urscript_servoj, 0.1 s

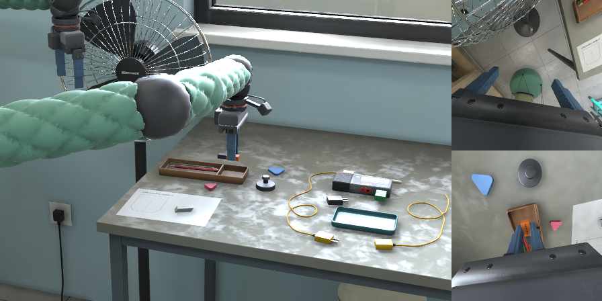R joints 103 28 -108 77 -76 81 -88, 936 -138 68, 0 0 -100, -73 -69 0, 15. L joints 108 46 -87 120 108 -97 75, 627 139 239, 0 0 -100, 0 -100 0, 110. Torso joints 468. Camera -4 -1600 776, 49 79 -37, 85 -53 1
servoj([1.7946, 0.4935, -1.8906, 1.3413, -1.3335, 1.4057, -1.5308]) # right
rq_move(220) # right
servoj([1.8764, 0.8040, -1.5223, 2.0885, 1.8813, -1.6960, 1.3101]) # left
rq_move(0) # left
set_torso([0.468])

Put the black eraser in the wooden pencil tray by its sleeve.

servoj([1.7782, 0.4834, -1.8936, 1.3149, -1.3460, 1.3976, -1.5531]) # right
rq_move(255) # right
